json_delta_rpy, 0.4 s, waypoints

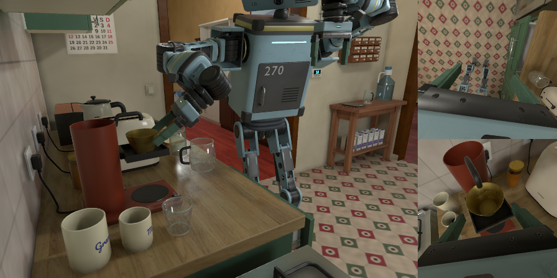R 481 -633 1011, -8 -78 -62, -100 10 1, 103. L 430 -46 1178, 0 0 -100, 0 -100 0, 110. Camera 1194 -714 1215, -91 29 -30, 31 95 -3

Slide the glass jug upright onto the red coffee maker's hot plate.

{"right": {"position": {"x": 3.5, "y": 85.2, "z": 27.3}, "rotation": {"roll": -0.9, "pitch": 0.3, "yaw": -1.4}}, "left": {"position": {"x": 0.0, "y": -0.1, "z": 0.1}}}
